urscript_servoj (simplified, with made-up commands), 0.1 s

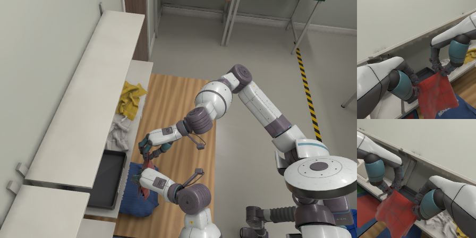R joints 148 45 -83 109 65 -63 63, 797 -51 1228, 38 25 -89, 88 19 43, 0, tips 23 50 152, 30 70 154, 6 70 155. L joints 128 41 -57 109 58 -77 54, 797 58 1227, 38 -25 -89, -89 18 -42, 0, tips 20 -53 151, 29 -72 154, 6 -70 153. Torso joints 294. Base. Camera 696 450 2194, 0 -59 -81, -99 -9 7
right: servoj([2.5805, 0.7931, -1.4545, 1.9100, 1.1384, -1.0940, 1.0945])
right: rq_move(255)
right: set_thumb([0.023, 0.050, 0.152])
right: set_index([0.030, 0.070, 0.154])
right: set_middle([0.006, 0.070, 0.155])
left: servoj([2.2293, 0.7115, -0.9974, 1.9102, 1.0118, -1.3503, 0.9433])
left: rq_move(255)
left: set_thumb([0.020, -0.053, 0.151])
left: set_index([0.029, -0.072, 0.154])
left: set_middle([0.006, -0.070, 0.153])
set_torso([0.294])
set_base([0.000, 0.000, 0.0000])

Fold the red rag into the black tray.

right: servoj([2.5805, 0.7939, -1.4543, 1.9103, 1.1387, -1.0938, 1.0938])
right: set_thumb([0.022, 0.058, 0.150])
right: set_index([0.029, 0.063, 0.152])
right: set_middle([0.006, 0.066, 0.153])
left: set_thumb([0.024, -0.068, 0.145])
left: set_index([0.029, -0.056, 0.148])
left: set_middle([0.007, -0.066, 0.151])
